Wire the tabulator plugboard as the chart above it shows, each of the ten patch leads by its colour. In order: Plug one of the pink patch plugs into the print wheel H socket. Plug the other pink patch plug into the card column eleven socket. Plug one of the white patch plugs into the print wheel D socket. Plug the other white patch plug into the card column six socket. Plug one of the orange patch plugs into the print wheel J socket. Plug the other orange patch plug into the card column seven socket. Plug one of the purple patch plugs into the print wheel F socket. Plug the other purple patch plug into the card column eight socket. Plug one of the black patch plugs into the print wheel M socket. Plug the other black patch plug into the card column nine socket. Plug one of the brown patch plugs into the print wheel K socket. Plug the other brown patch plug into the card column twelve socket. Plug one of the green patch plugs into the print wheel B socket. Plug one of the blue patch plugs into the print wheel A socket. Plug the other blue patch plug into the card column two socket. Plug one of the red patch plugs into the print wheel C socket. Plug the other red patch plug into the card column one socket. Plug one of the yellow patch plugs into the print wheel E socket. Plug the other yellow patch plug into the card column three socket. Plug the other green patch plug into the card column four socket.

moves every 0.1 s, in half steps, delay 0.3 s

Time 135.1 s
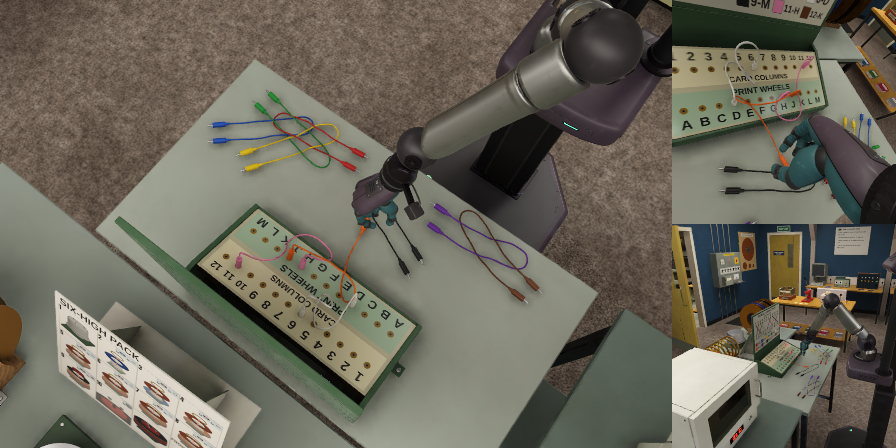C571 R521804357526595485404526497011t515528625i515564625m506544574r490541566l478540560e597686369

R481556520566552507500
R482560514576526506500e533708436
R482564512581502501500
R485566510578480492500
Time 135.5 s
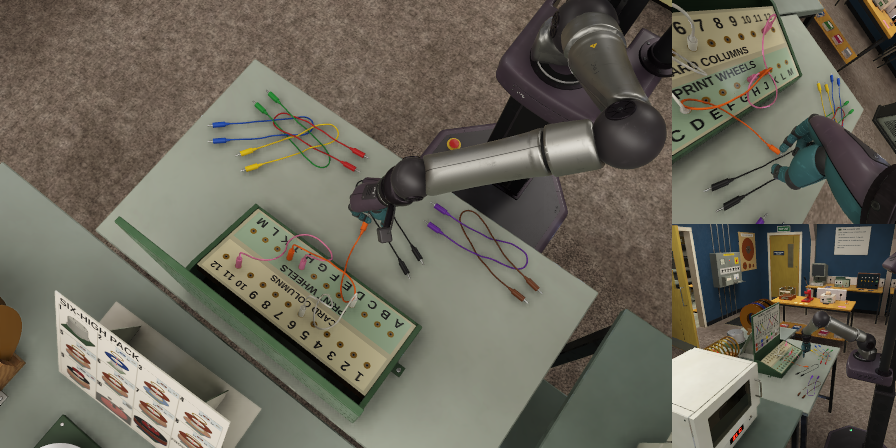C571 R518811360525597497412524542011t515528625i515564625m506544574r490541566l478540560e609715350

R487568508568470487500
R489570509552470487500
R493568507536478491500
R495556507519488494500
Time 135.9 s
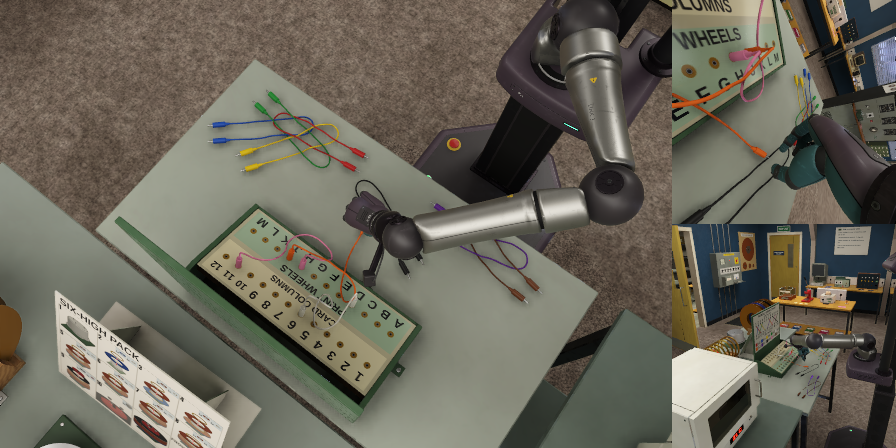C571 R515821363525589538413504548011t515528625i515564625m506544574r490541566l478540560e609742345

R497540506
hold
hold
hold
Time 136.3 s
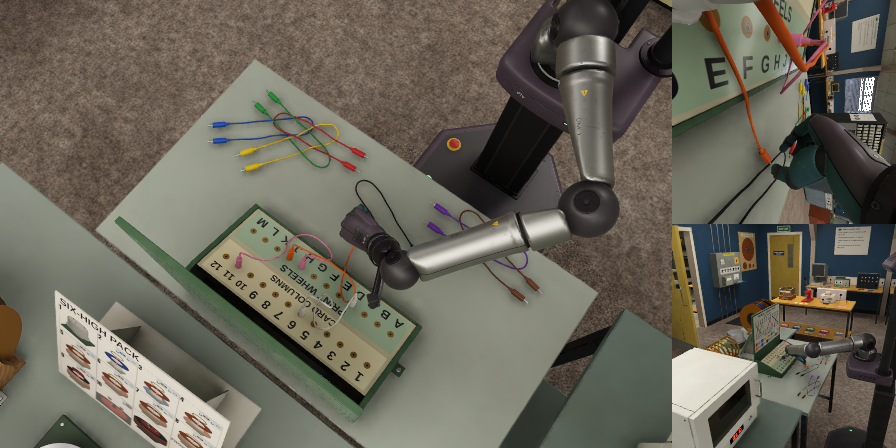C571 R514831365524578558407500538011t515528625i515564625m506544574r490541566l478540560e607753346

hold
hold
hold
R499500504
R497500504
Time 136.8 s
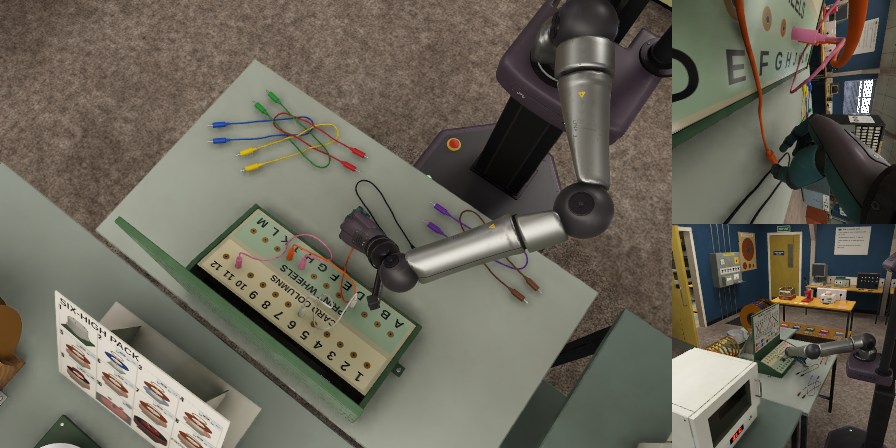C571 R514833365524578559407500538011t515528625i515564625m506544574r490541566l478540560e607754346

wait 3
R499510504500498500500
R501520504
R501524504
R500520502500498500500
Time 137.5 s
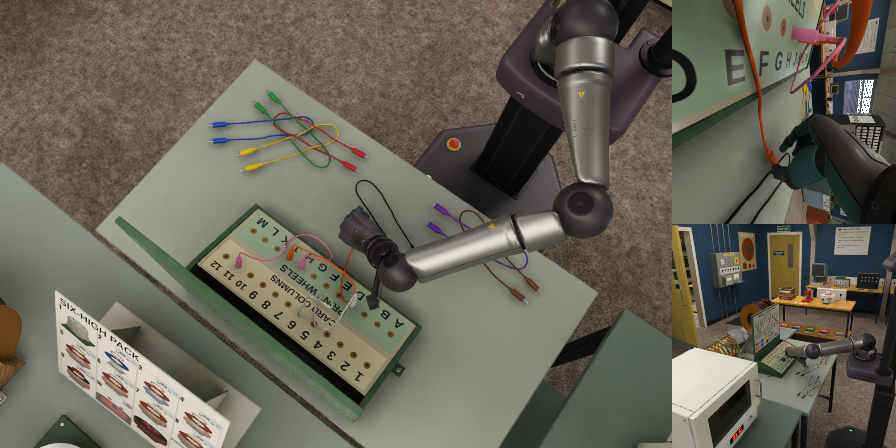C571 R514833365524578559407500538011t515528625i515564625m506544574r490541566l478540560e606754346

R500512502
hold
hold
Rt500507499i500496500
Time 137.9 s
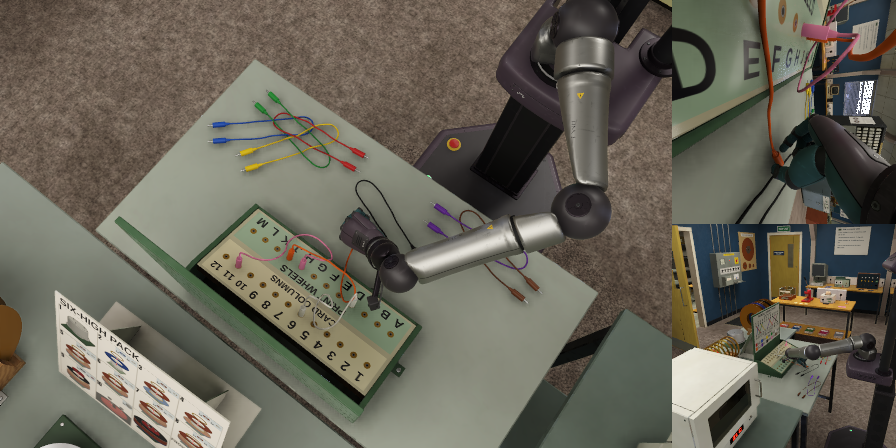C571 R514837365523577559407500537011t515528625i515564625m506544574r490541566l478540560e606756346

hold
Ri501495500
Rt501504500i501494500
Ri501494500
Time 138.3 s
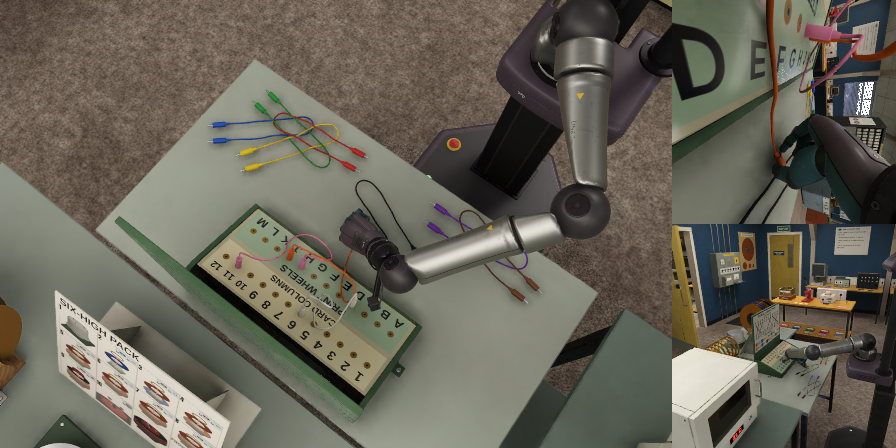C571 R514837365523577559407500536005t514533624i515563626m506544574r490541566l478540560e606756346

Rt500503500i501493499
Rt500502499
Rt501509497i502487496m500500498r500500498l501500498
Rt502515494i503481493m500500497r500500497
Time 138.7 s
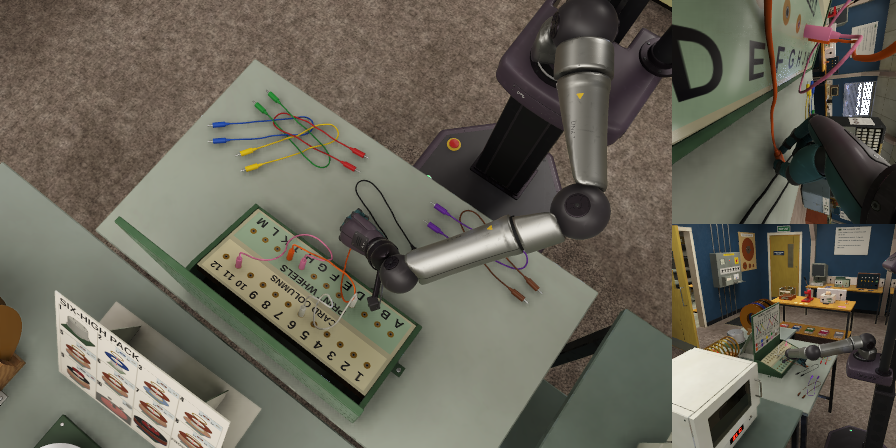C571 R514837365522577559407499536001t515536624i515561627m506544574r490541566l478540560e606756346

Rt502517494i504479492m500500497l501500497
Rt502517494m500500497r500500497
Rm500500497r500500497l500500498
Rm500500497l500500498
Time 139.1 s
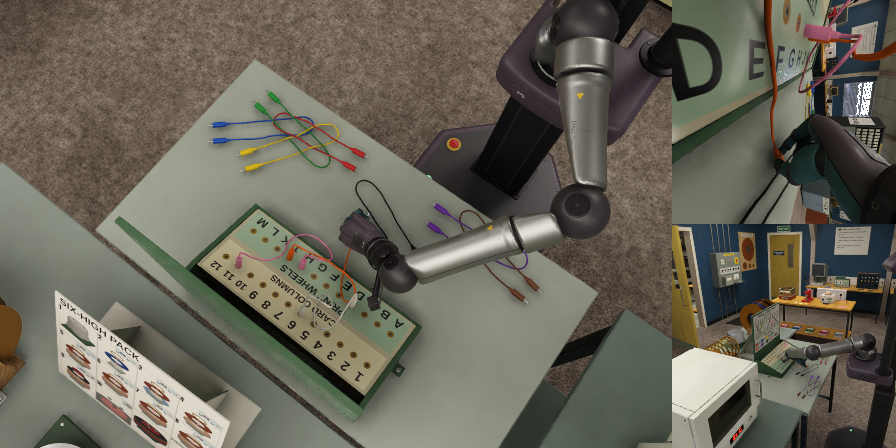C571 R514837365522577559407499536000t515537624i516559626m506544572r490541563l479540557e606756346

Rm500500497r500500497l500500498
hold
Rm500500497r500501497l500501498
hold
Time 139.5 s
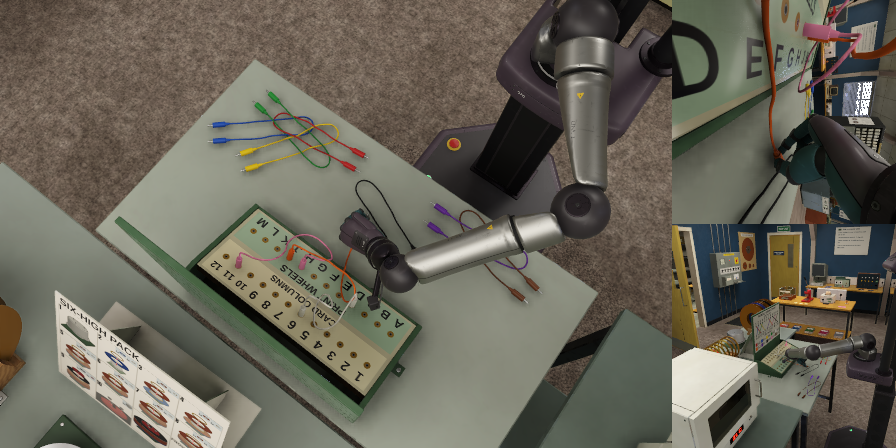C571 R514837366522577560407499536000t515538624i517559626m506544568r490540560l479540554e606756346

R502500500t503516494m500500497l500501498
R500488500498502498500m500500497r499501498l500501498
R498464498498498500500e506480497
R495432495498492500500t503514495i501483493m500501499r499501499l500501499e519460494
R491412491498474500500t502508498i500488496m500501499r500502499e541446493
R490410485500450500500t502507498i500490497
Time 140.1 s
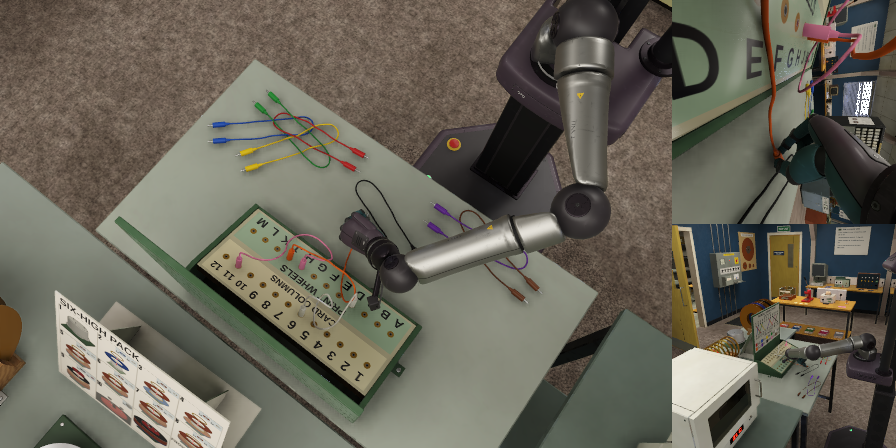C571 R514836365523577559407500537000t515538624i518559626m506544563r490542556l478541552e606755346

R487420480500430500500i501491497r500501500
R487432476500416500500
R487444476500410502500t501510497i501490497m500500501
R487452478495408505500t502512496i502488496
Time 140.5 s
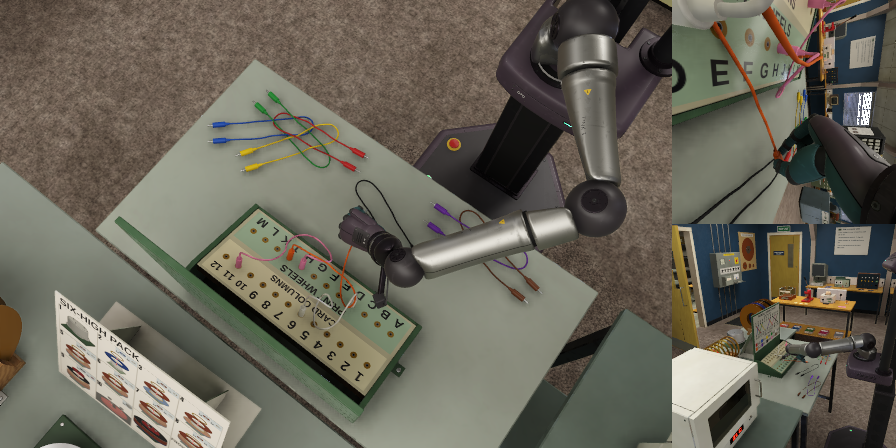C571 R512823363513578562402500520001t516536624i516558626m506545562r490543555l478542551e615745345

R483458478489410509500t501513495i502486495
R481460479478412511500t502515495i503484494
R477462479468416512500t502516494i503483493
R473462476458420511500t502518493i503481492e335318589
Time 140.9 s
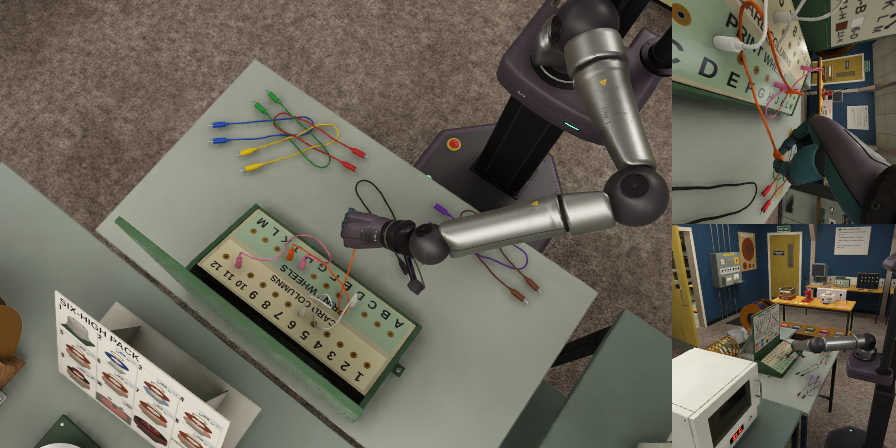C571 R508814359481578559404499470000t516536624i516558626m506545563r490543556l478542551e622728347

R470462472447426505500e301344614
R468464467440432496500i503482493
R464466465435438485500
R460468464435442475500
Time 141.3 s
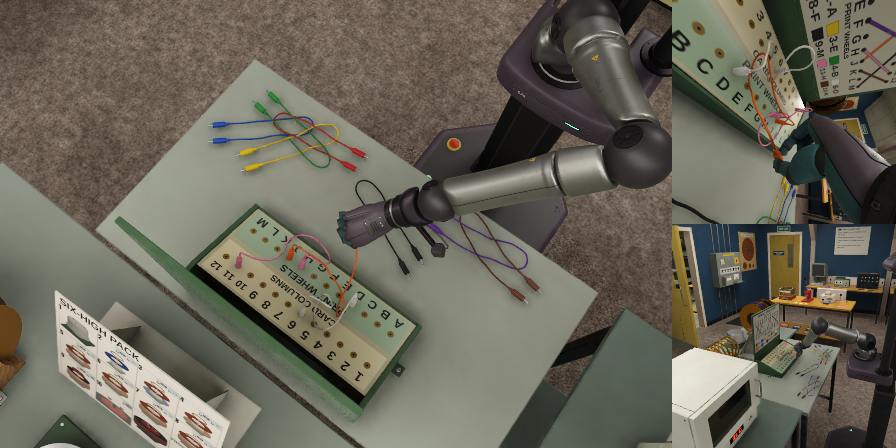C571 R503809355455584530428486432000t516537624i516558626m506545563r490543556l478542551e600700358

R454472466436448463500e332496627
R450478467438452453500e350526611
R448484469443458444500e367554591
R444490468448464435500e381576573
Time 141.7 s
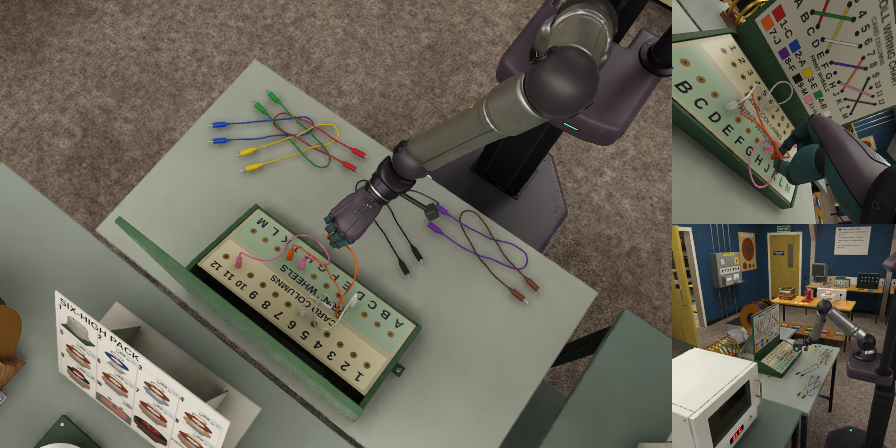C571 R498804346459590485453465419000t516537624i516558626m506545563r490543556l478542551e569691379

R442496464453472429500
R439502459458482422500
R440508454462494420500
R440512450468506421500t501515495i503484494
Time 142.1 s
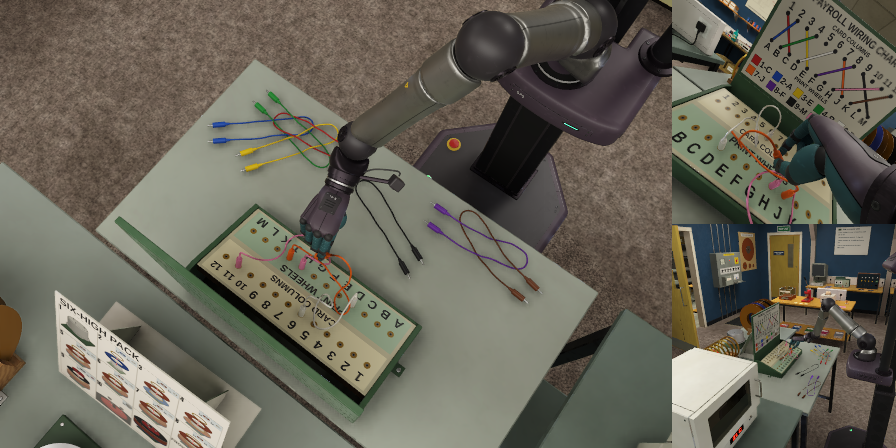C571 R491801338494586450459452423000t516537624i516558626m506545563r490543556l478542551e550700392

R445518446473512432500t501517494i503482493
R449526447481512449500t501518493
R458530454486510466500t502518493
R472528466
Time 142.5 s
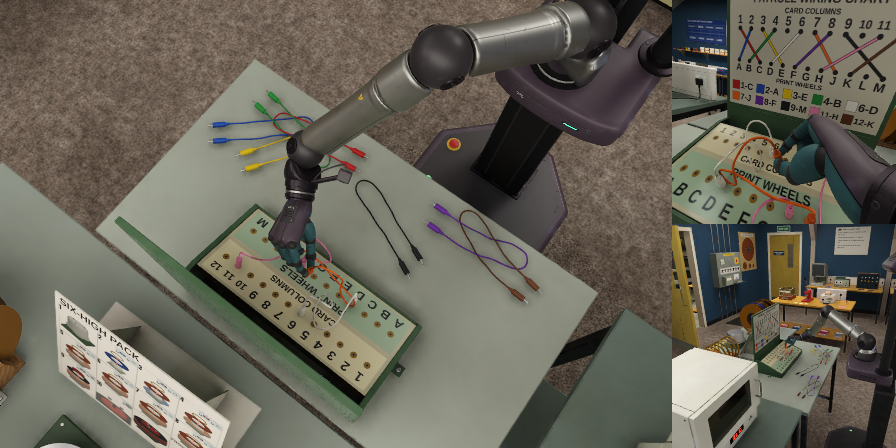C571 R482802330531568434441459430000t515537624i516558626m506545563r490543556l478542551e539719396

R485522480
Rt503515494i503484494
Rt502510497i502490497m500500499
Rt501508498i501492498
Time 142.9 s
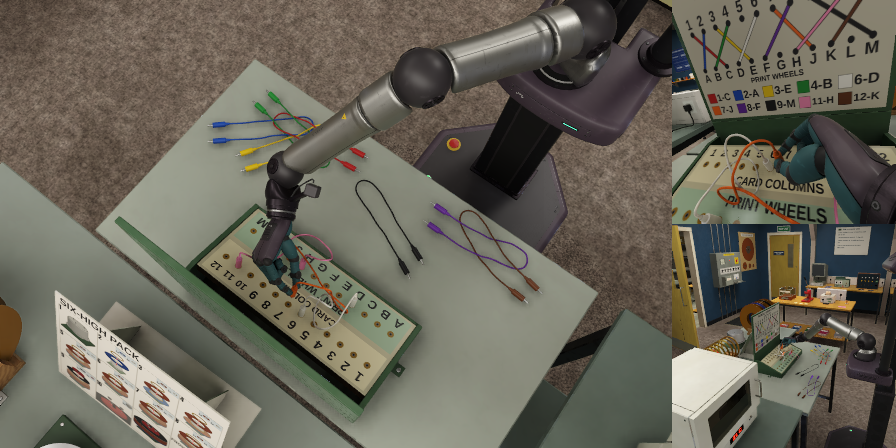C571 R476806322540556427431466436000t515537624i516558626m506545563r490543556l478542551e536731396

Ri501491497
hold
Rt502508497m500500501
hold
